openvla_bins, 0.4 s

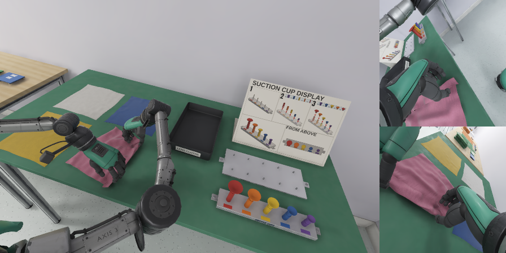R -231 62 767, -11 74 67, -95 -27 14, 35, tips 15 22 125, 21 71 126, 4 72 125, -13 72 122, -28 74 109. L -281 172 634, -11 73 67, -95 -27 13, 34, tips 15 -22 124, 21 -72 125, 4 -71 125, -12 -72 121, -27 -74 109. Base. Camera 619, 11 -74 -67

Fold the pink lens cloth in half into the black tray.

130 113 115 128 128 128 93 128 128 128 128 128 128 128 128 128 128 128 128 128 128 128 130 114 115 128 128 128 92 128 128 128 128 128 128 128 128 128 128 128 128 128 128 128 128 128 128
